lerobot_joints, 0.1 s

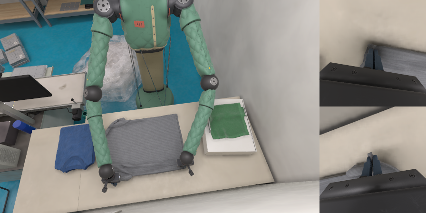R joints 55 20 -51 40 46 -62 16, 1063 -330 70, 29 -1 -96, -4 -100 0, 5. L joints 61 18 -79 47 65 -68 33, 993 165 48, 9 0 -100, 3 -100 0, 2. Torso joints 926. Base. Camera 1146 8 1313, -46 2 -89, 10 99 -3
{"right_j1.pos": 54.8, "right_j2.pos": 20.1, "right_j3.pos": -51.0, "right_j4.pos": 40.0, "right_j5.pos": 46.0, "right_j6.pos": -62.2, "right_j7.pos": 15.7, "right_grip.pos": 5, "left_j1.pos": 61.0, "left_j2.pos": 17.7, "left_j3.pos": -78.6, "left_j4.pos": 47.2, "left_j5.pos": 64.6, "left_j6.pos": -68.0, "left_j7.pos": 33.0, "left_grip.pos": 2, "t1.pos": 926.0, "forward.pos": 0.0, "left.pos": 0.0, "turn_left.pos": 0.0}

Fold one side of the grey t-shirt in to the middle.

{"right_j1.pos": 55.5, "right_j2.pos": 18.2, "right_j3.pos": -51.0, "right_j4.pos": 35.9, "right_j5.pos": 44.6, "right_j6.pos": -58.1, "right_j7.pos": 15.7, "right_grip.pos": 4, "left_j1.pos": 60.9, "left_j2.pos": 16.4, "left_j3.pos": -78.4, "left_j4.pos": 44.6, "left_j5.pos": 64.5, "left_j6.pos": -67.1, "left_j7.pos": 31.8, "left_grip.pos": 0, "t1.pos": 926.1, "forward.pos": -0.2, "left.pos": 0.2, "turn_left.pos": 0.0}
